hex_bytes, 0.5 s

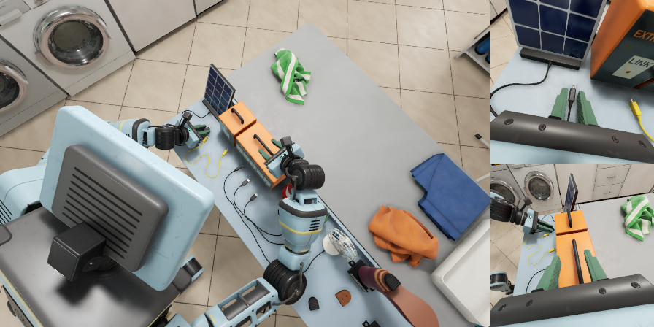R 96 830 298, -42 65 64, 78 -11 62, 44. L -143 1028 446, 58 67 45, 61 0 -79, 19. Base. Camera 1685, 2 96 28, 100 -2 0

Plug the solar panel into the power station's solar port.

80080080080080080098C800800800800800800FFA800800800
